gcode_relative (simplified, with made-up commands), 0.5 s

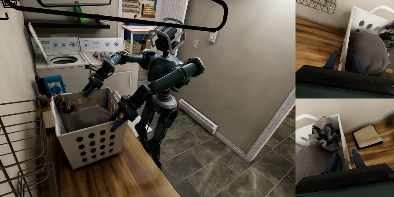R 672 104 1207, 71 4 -71, -3 -100 -9, 44. L 614 410 1205, 71 -8 -70, -3 -100 9, 44. Camera 815 938 1717, -49 -68 -54, -85 52 11

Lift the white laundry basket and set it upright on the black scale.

T1 G91 G1 X-32.5 Y-22.4 Z66.7 A0.0 B0.0 C-0.2 S61.8
T2 G91 G1 X-37.6 Y23.6 Z66.6 A0.3 B0.0 C0.0 S61.8
